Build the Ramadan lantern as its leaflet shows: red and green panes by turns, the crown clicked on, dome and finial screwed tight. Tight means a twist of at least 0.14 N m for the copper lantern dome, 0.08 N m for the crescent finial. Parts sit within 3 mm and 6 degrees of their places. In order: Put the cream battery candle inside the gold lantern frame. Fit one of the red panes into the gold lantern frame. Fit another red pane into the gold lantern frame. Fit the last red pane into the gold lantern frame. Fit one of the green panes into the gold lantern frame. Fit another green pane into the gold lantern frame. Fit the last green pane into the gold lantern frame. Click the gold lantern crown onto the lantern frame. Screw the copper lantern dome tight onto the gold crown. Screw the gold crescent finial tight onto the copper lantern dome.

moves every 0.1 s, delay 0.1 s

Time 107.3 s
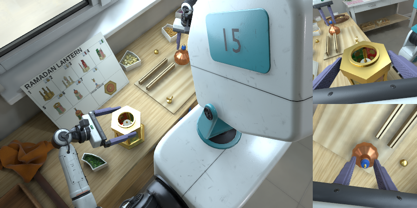C559 R537725471500600500404500528051e590641421 L473712357577542548553500415128e453701259

hold
hold
R500500500500500500460 L499500499500500500460
R501500500500500500460 L500500500500500500460
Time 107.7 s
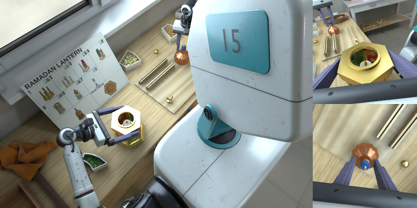C559 R537725471500600500404500528051e590641421 L474713357577542548553500415128e454701259

R500500500500500500460 L500500500500500500460
R500500500
R500500500500500500468
L500500499500500500490
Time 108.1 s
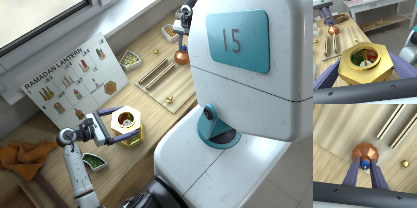C559 R537725471500600500404500528028e590641421 L474712357577542548553500415119e453701259

L500500500500500500490
L500500500500500500490
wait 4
R500489500
R500476500
R499464500
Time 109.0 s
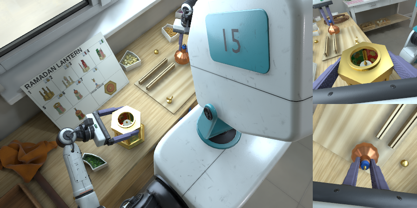C559 R537722471500600500404500528028e591640421 L474712357577542548553500415119e453701259

R500460500
R500464499
R500472499
R500484500
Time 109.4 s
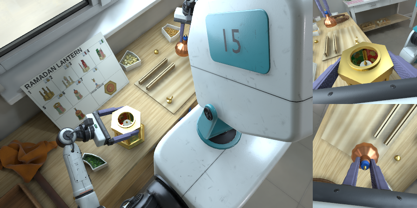C559 R537707471500600500404500528028e593635420 L474712357577542548553500415119e453701259

hold
hold
hold
R497490495500495500500 L500502500
R493481489500489500500 L500503500
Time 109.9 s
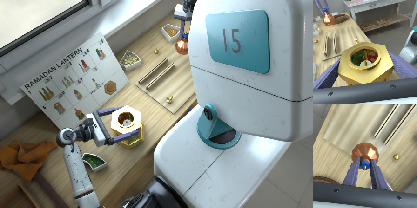C559 R537704471500600500404500528028e593633420 L474712357577542548553500415119e453701259

R486482476500485500500 L500504499
R479488465500483500500 L500505500
R475491459500482500500e502494499
R474491458499482500500e496493500
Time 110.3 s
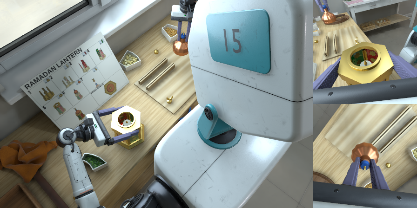C559 R532698461500600501400500507028e595631420 L474712357577542548553500415119e453701259

R475492458499483500500e495494500
R475492458499483500500
R475492458499482500500
R475491459499482500500
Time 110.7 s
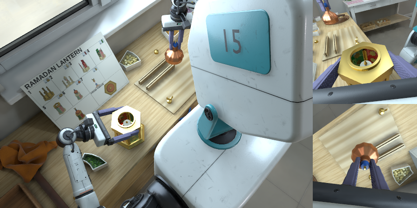C559 R521694442500600501402500481028e593628420 L474712357577542548553500415119e453701259

R475491459499482500500
R475492458499482500500
R474492458499482500500e477491499
R474491459500482500500
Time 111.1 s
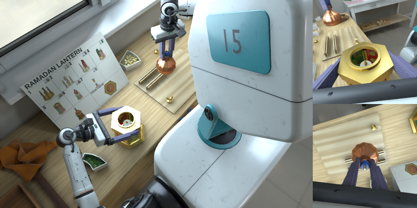C559 R509690421500600500413500451028e582625420 L474712357577542548553500415119e453701259

R475492459500483500500
R475492459499483500500
R475492459499482500500
R475492458500482500500
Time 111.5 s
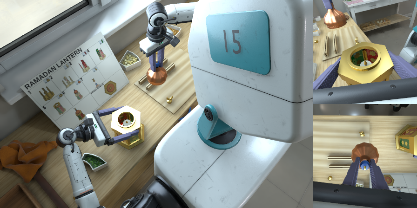C559 R499687406500600500426500432028e573623419 L474712357577542548553500415119e453702259

R475492458500482500500
R475491459499482500500e467491488
R475491459499483500500
R475492459500483501500
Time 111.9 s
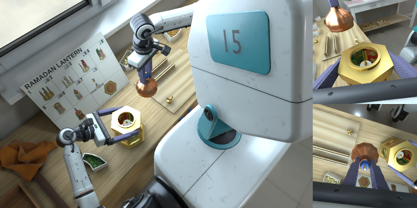C559 R489683387501600500448500415028e558620414 L474712357577542548553500415119e453702259

R475492459500482501500
R474491459499482500500
R474492459499482500500
R476494460500483501500
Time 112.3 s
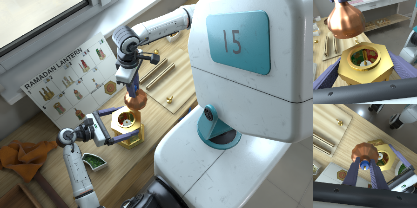C559 R478679369501600500473500404028e542618406 L474712357577542548553500415119e453702259

R482504471500488501500
R489513483500493501500
R495511493
R498504498500499500500
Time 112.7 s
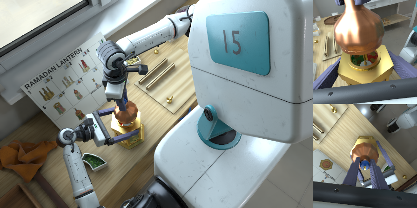C559 R470680355500600500491500400028e532618398 L474712357577542548553500415119e453702259

hold
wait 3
R500500501
hold
hold
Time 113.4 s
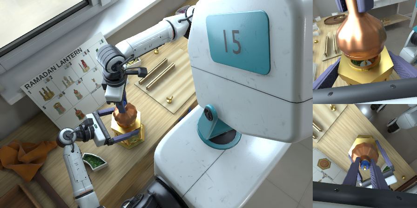C559 R470681355500600500492500400028e531619398 L474712357577542548553500415119e453702259

hold
R498508501
R497515501
R497515500
R498512500e500503501
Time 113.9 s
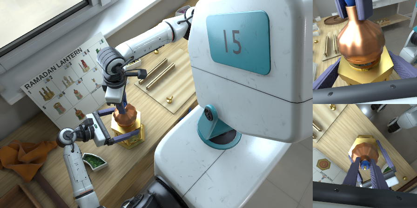C559 R469686355500600500492500400028e530621398 L474712357577542548553500415119e453702259

R499510500e500503501
R500509500e500503501
R500505500e501501501
hold
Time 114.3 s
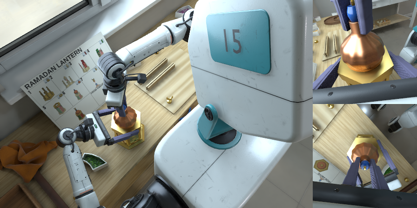C559 R469689355500600500492500400028e530622398 L474712357577542548553500415119e453701259

hold
R499503501499523500500
R499503501499546500500
R499503501500555500500
